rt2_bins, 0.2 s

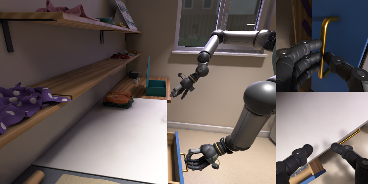R 605 -216 907, 67 1 -74, -41 -82 -39, 30, tips 0 -25 145, 23 103 129, 0 23 147, -23 103 129. L 514 129 679, 80 1 -60, 60 1 80, 1, tips 0 11 144, 23 -9 146, 0 -7 146, -23 -8 146. Base. Camera 650 832 1268, 18 -93 -32, -98 -19 2

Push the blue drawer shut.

0 128 128 128 128 128 128 195 128 128 128 128 128 128 128 128 128 128 128 128 144 128 128 129 121 130 255 128 128 128 128 128 128 128 128 128 128 128 128 128 128 128
